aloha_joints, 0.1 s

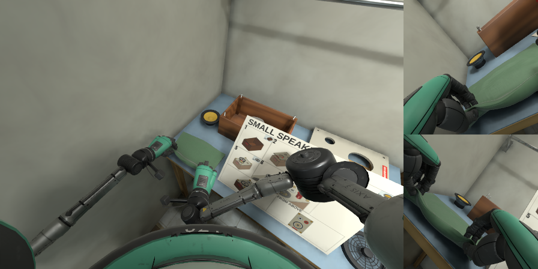R joints 52 12 -120 97 -17 -107 127, 359 -12 35, 54 -10 -83, 81 -21 55, 1, tips 17 41 123, 23 58 125, 5 56 124, -10 42 57, -22 41 51. L joints 0 36 -29 100 36 -19 -6, 461 126 39, 35 -21 -91, -78 48 -41, 3, tips 15 -39 123, 22 -57 126, 5 -58 126, -13 -56 121, -29 -55 110. Torso joints 352. Base. Head 0 50. Camera 89 -11 625, 62 0 -79, 0 -100 -1
[-0.004, 0.628, -0.503, 1.746, 0.624, -0.331, -0.109, 0.03, 0.015, -0.039, 0.123, 0.022, -0.057, 0.126, 0.005, -0.058, 0.126, -0.013, -0.056, 0.121, -0.029, -0.055, 0.110, 0.907, 0.213, -2.098, 1.686, -0.299, -1.859, 2.214, 0.01, 0.017, 0.041, 0.123, 0.023, 0.058, 0.125, 0.005, 0.056, 0.124, -0.010, 0.042, 0.057, -0.022, 0.041, 0.051, 0.352, 0.000, 0.000, 0.000, -0.002, 0.872]

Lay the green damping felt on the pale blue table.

[-0.004, 0.628, -0.502, 1.746, 0.624, -0.332, -0.108, 0.43, 0.015, -0.017, 0.124, 0.021, -0.077, 0.126, 0.004, -0.077, 0.125, -0.013, -0.074, 0.122, -0.028, -0.076, 0.109, 0.908, 0.213, -2.098, 1.687, -0.299, -1.859, 2.214, 0.43, 0.015, 0.016, 0.124, 0.024, 0.077, 0.126, 0.006, 0.077, 0.125, -0.010, 0.041, 0.062, -0.021, 0.040, 0.057, 0.352, 0.000, 0.000, 0.000, -0.002, 0.872]
